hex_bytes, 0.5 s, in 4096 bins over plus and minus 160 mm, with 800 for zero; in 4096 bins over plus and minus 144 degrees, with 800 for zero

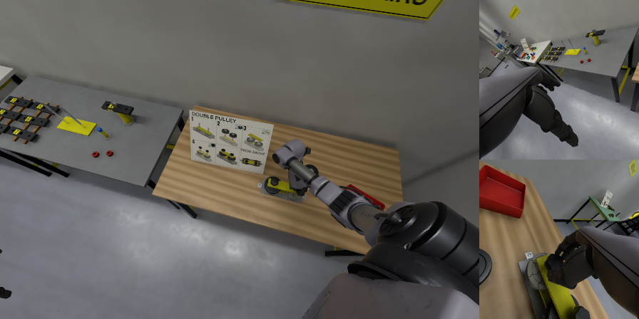R 276 909 306, 0 100 0, 37 0 -93, 35, tips 20 26 124, 23 77 126, 5 75 125, -12 43 55, -28 40 50. L -605 571 -39, 0 100 0, 69 0 -73, 96, tips 15 12 123, 26 -105 124, 5 -106 125, -16 -106 122, -40 -102 103. Base. Camera 1883, 0 90 44, 100 0 0

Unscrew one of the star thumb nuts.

8027F78037FE8018D77737D077181280786C7F68008638027FF7F18537FC7FA82D800800800800800800000800800800800800800800800800800800800800800800800800800
